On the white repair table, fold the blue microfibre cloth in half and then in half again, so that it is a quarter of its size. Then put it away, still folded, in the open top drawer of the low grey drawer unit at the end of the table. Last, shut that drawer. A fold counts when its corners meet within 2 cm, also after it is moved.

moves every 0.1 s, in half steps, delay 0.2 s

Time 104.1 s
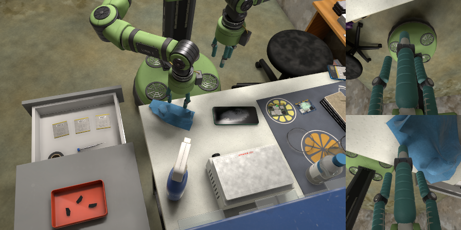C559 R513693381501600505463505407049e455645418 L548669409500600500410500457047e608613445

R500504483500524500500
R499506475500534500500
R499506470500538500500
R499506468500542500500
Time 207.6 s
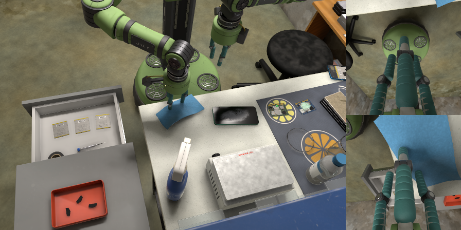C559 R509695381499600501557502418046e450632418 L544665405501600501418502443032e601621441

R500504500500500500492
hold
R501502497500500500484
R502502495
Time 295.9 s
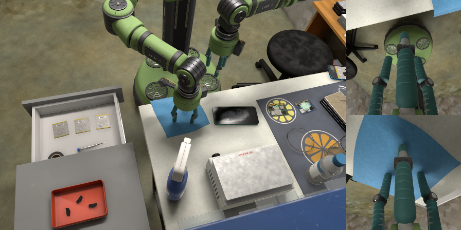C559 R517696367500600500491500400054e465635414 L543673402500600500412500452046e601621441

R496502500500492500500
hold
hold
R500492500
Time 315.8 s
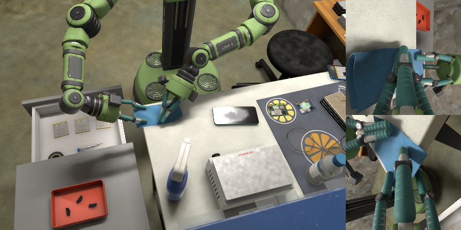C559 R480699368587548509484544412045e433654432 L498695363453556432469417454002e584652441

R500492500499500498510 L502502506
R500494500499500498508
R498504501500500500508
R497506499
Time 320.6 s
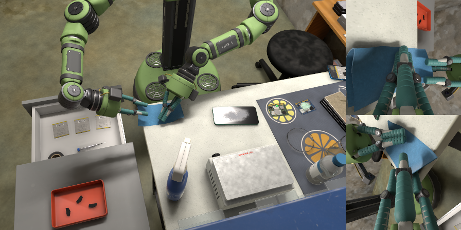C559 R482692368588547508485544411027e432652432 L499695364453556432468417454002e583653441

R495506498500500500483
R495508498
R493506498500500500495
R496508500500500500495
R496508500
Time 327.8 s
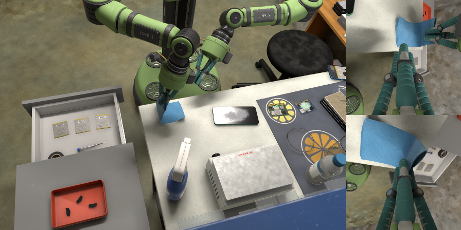C559 R500683372475595482468474409007e453628417 L529678393454558432467418453011e622645451

R516510503493502537500e577478490 L584464592524510474500e559416553
R516510503493504537500e583478492 L584464592524510474508e550422558
R517514504493504537500e586486495 L584462592524510472500e549434563
R519516504492502535500e588492501 L584464590524510472507e542448561
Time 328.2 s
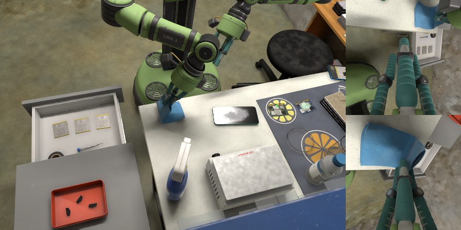C559 R503685372453586478475463411007e467626414 L544671410461572443452431446028e634631459

R518514502493502533500e583496505 L580466587524508474500e536452561
R515510501494502528500e571500507 L573468579521508477500
R509506501496502519500e550498507 L555474560516506481503
L537484541512504487500
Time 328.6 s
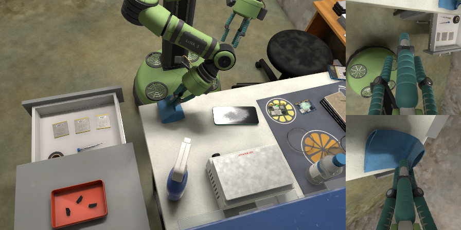C559 R506687373435572476482455413007e483624414 L559664426471585456438448441043e643620471

L519492521
hold
hold
hold
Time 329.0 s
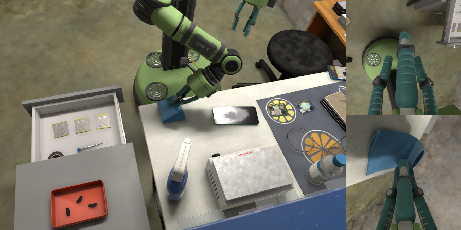C559 R508688373429566475485452414007e489624414 L567661435477590463433458439046e646616477

R504506500498498505500
R507510502497498510500 L500500500
R511516502497498514500
R513516501497500514500
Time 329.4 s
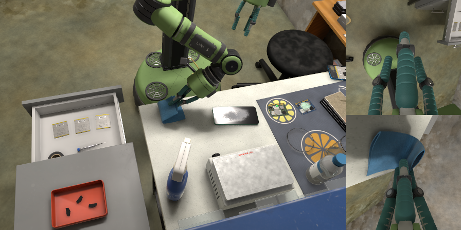C559 R508688373429566475486452414007e489624414 L567661435478591464432459439046e646616477

R514518503498500507500
R512518504500500500500
R511518502502498493500
R510516503503500490500
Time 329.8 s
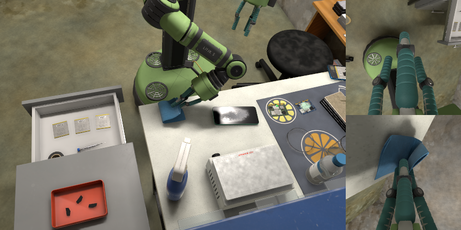C559 R510692374424560474490449414007e495628415 L567661435478591464432459439046e646616477

R505510502502500493500
hold
hold
hold
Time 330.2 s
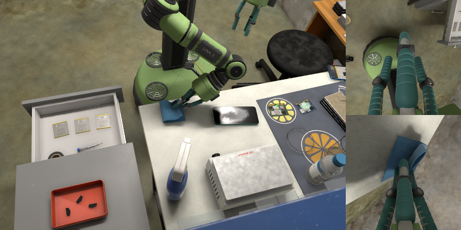C559 R512694374427563474488451414007e495629415 L567661435478591464432459439046e646616477

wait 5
R504498500499500503500
R509500501500500504500
R512500504500500504500
R512502504500500504500
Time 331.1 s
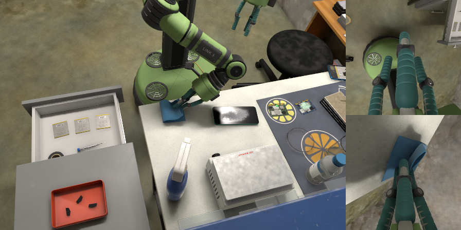C559 R512694374427563474488451414007e495629415 L567661435478591464432459439046e646616477

R512500504498500505500
R511500502498500507500
R507500502
hold
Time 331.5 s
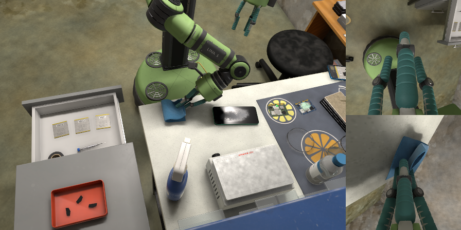C559 R514694375425561474490450414007e499631416 L567661435478591464432459439046e646616477

hold
hold
R498496501500500500506
R498494501500500500516
R498492501
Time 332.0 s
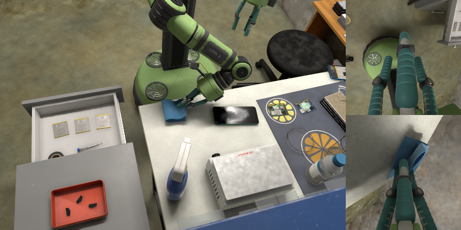C559 R515694375424559474490449414007e500631416 L567661435478591464432459439046e646616477

R498496501500500500508
R497494499
hold
R497498499
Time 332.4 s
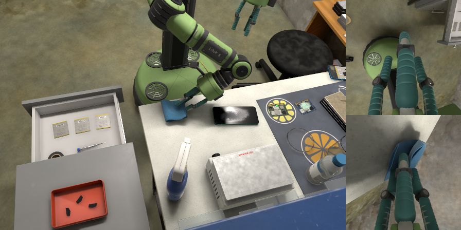C559 R515693375424559473490449414031e500631416 L567661435478591464432459439046e646616477

R498498501
hold
hold
hold
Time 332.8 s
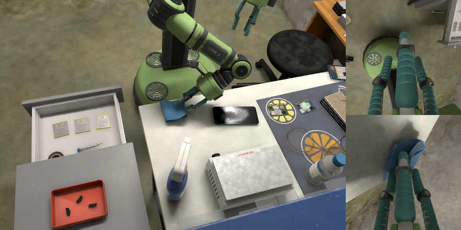C559 R514692375424559473490449414031e499630416 L567661435478591464432459439046e646616477

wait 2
R501498502
R502496506
R506496511
R509498512
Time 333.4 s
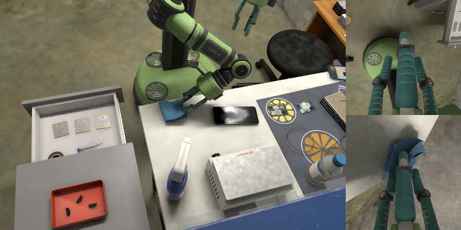C559 R514692375424559473490449414031e499630416 L567661435478591464432459439046e646616477

R511500513501500497500
R515500511500500496500
R517500511502500495500
R521500509502500495500
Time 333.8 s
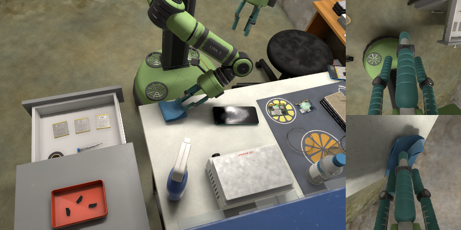C559 R516692377424559474490449414031e500630416 L567661435478591464432459439046e646616477

R525498510502500495500
R527498509500500494500
R526494507502500493500e513490506
R526492505501500491500e513482506
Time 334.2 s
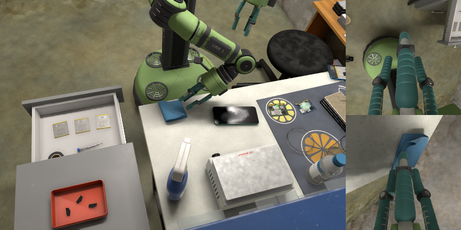C559 R519692379426562474489451414031e501630417 L567661435478591464432459439046e646616477

Re512484504
R507498502
hold
R500500500
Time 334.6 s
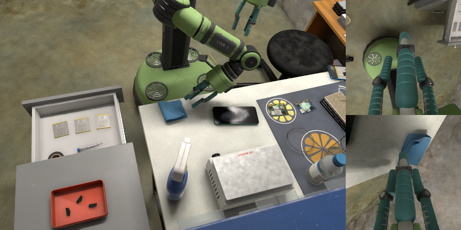C559 R524690380429566474486452414031e503627418 L567660435478591464432459439046e646616477

hold
R500498500502498499500
R495492498506496498500
R487484494512494498500
R474474488518490497500
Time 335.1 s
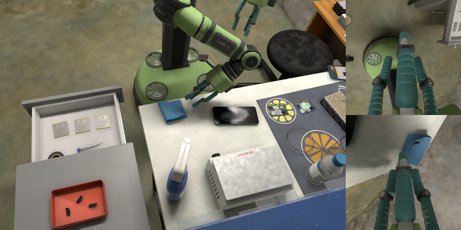C559 R524690380429566474486452413031e503627418 L567661435478591464432459439046e646616477

R464472484523488498500
R448478481518490497500
R436490479
R428498478
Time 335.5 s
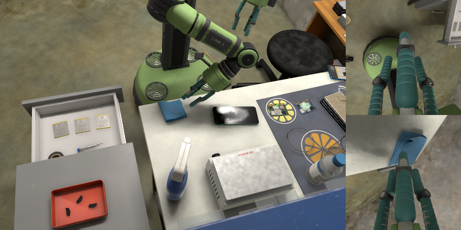C559 R520686378432570477491461408031e498624416 L567661435478591464432459439046e646616477

R426502479
R428502480
R433506483e452490497
R455514487
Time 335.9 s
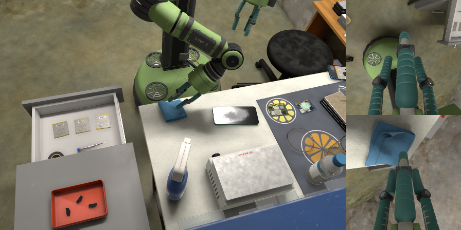C559 R508685374433571478493465407031e486621414 L567661435478591464432459439046e646616477

R474524493
R492526497
R497524499
R502518499
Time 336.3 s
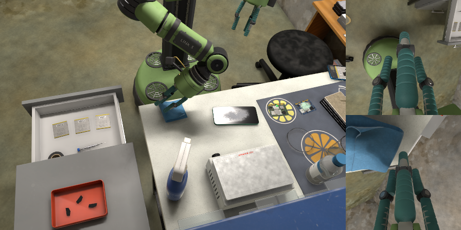C559 R498687372433571478493465407031e479621414 L567661435478591464432459439046e646616477

R503516501
hold
hold
hold
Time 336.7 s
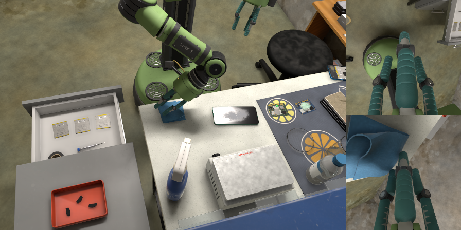C559 R498691372433571479492465407031e479623414 L567661435478591464432459439046e646616477

R500500500
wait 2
R500490500
R500478500
R504474499502500495500
R508478499505498490500
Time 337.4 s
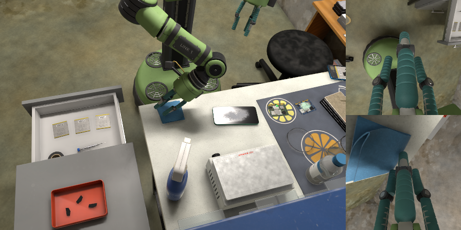C559 R498692372433571479492465407031e479623414 L567661435478591464432459439046e646616477

R512486498509498479500
R514494497512496470500
R516498496514496463500
R516500498516494462500
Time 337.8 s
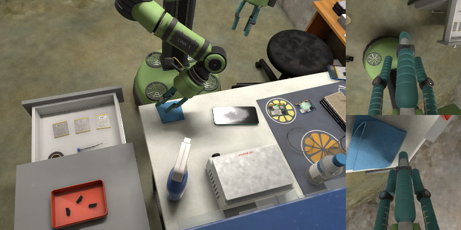C559 R500687372439577481491469405031e477620414 L567661435478591464432459439046e646616477

R518500497516494462500
R520502497516494462500
R520502497516496462500
R520500497516496462500e464506505
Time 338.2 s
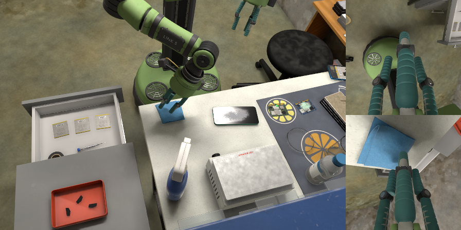C559 R503687371460591487488480403031e468620415 L567661435478591464432459439046e646616477

R518500497516496462500e464504507
R518500497514494463500e464508507
R518504497512496465500
R514508497511496472500
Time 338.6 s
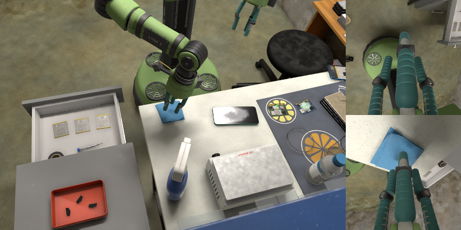C559 R507687370484599495487493401031e462621416 L567661435478591464432459439046e646616477

R510520498506498483500
R506530498
R504532499
R502528499
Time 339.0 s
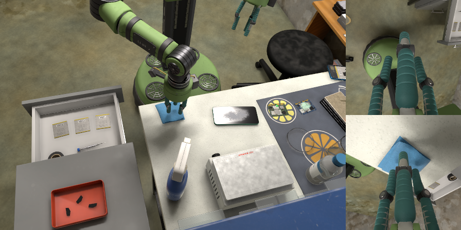C559 R509689370500600500489500401031e457624416 L567661435478591464432459439046e646616477

R500522500
R500516500
R500510500
R500506500500500500497
